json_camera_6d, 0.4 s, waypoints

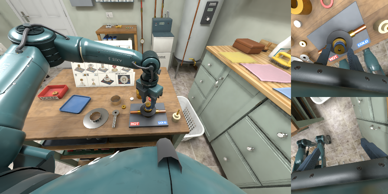R 480 60 238, 0 70 72, 99 12 -12, 110. L 14 30 479, -1 70 71, 74 48 -47, 45. Base. Head 10 46. Camera 468, 0 -70 -72
{"right": {"position": [0.480, 0.060, 0.238], "rotation": [0.168, -0.706, 0.688, 0.986, 0.121, -0.117], "gripper": 0.110}, "left": {"position": [0.014, 0.030, 0.479], "rotation": [0.674, -0.521, 0.523, 0.738, 0.484, -0.469], "gripper": 0.045}, "base": [0.000, 0.000, 0.000], "head": [0.169, 0.798]}

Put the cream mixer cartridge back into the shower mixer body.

{"right": {"position": [0.479, 0.060, 0.238], "rotation": [0.168, -0.706, 0.688, 0.986, 0.121, -0.117], "gripper": 0.110}, "left": {"position": [0.058, 0.016, 0.453], "rotation": [0.770, -0.450, 0.451, 0.637, 0.552, -0.537], "gripper": 0.057}, "base": [0.000, 0.000, 0.000], "head": [0.169, 0.798]}
